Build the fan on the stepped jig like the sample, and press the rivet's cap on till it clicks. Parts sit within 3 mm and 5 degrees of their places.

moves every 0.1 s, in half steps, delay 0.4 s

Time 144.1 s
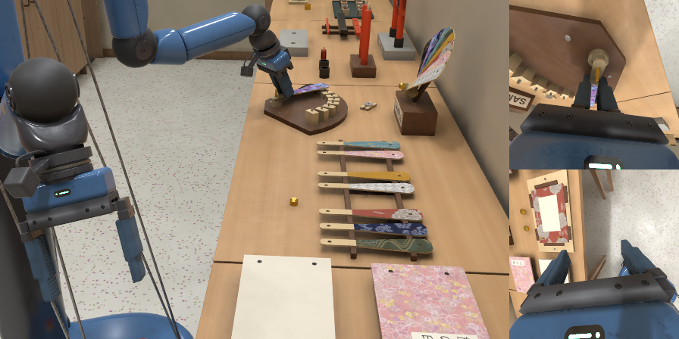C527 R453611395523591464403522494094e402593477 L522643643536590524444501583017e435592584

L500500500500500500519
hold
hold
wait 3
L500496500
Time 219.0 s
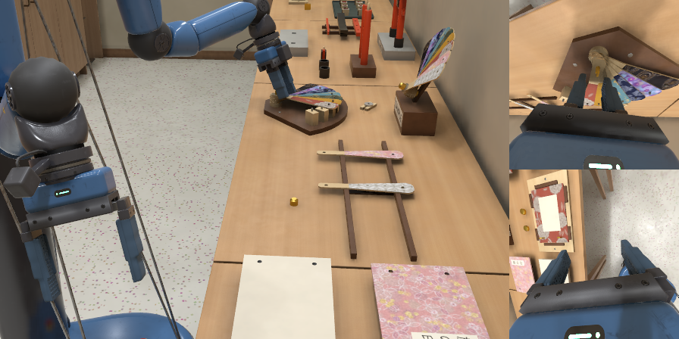C527 R454611395523591464403522494094e402593477 L522640633536591478551500586036e442591592

L504460483500498500500
L516458455500492502500
L524468428500488502500
L530488413502484500500
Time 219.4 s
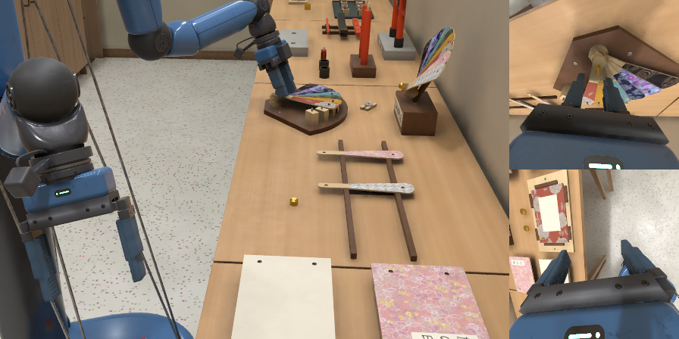C527 R454611396523591464403522494094e402593477 L522639633536591478551500586036e442591592

L531502405500482500500
L531504405500482502500
L533504406500482502500
L533504406500484500500
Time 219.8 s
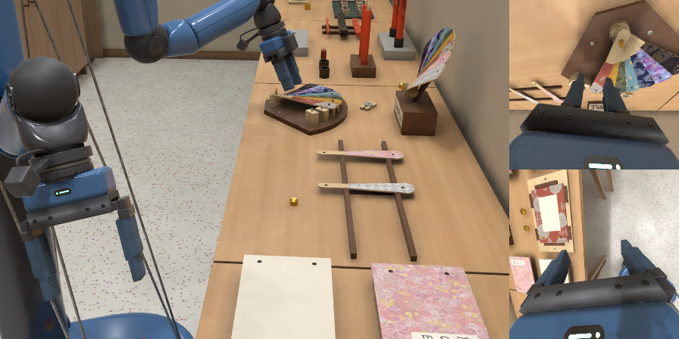C527 R454611396523591464403522494094e402593477 L526631622537591482545500589036e440591589

L531506405500484500500
L531510407498482500500
L531516407498482500500
L531522407500482500500
